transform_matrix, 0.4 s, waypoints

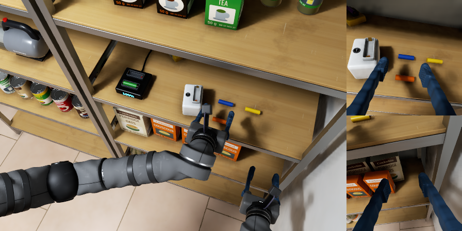R 668 -301 778, 84 20 -50, 23 -97 0, 57. L 713 -98 916, 84 19 -51, 21 -98 -1, 63. Camera 280 -268 1722, 39 30 -87, 55 -83 -4
right matrix: 0.483 0.233 0.844 0.668 0.114 -0.972 0.203 -0.301 0.868 -0.002 -0.496 0.778; gripper: 0.057
left matrix: 0.504 0.215 0.836 0.713 0.099 -0.977 0.191 -0.098 0.858 -0.014 -0.514 0.916; gripper: 0.063

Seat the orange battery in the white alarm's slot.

right matrix: 0.482 0.234 0.844 0.668 0.114 -0.972 0.204 -0.301 0.869 -0.002 -0.495 0.778
left matrix: 0.427 0.234 0.873 0.728 0.099 -0.972 0.213 -0.104 0.899 -0.005 -0.438 0.865
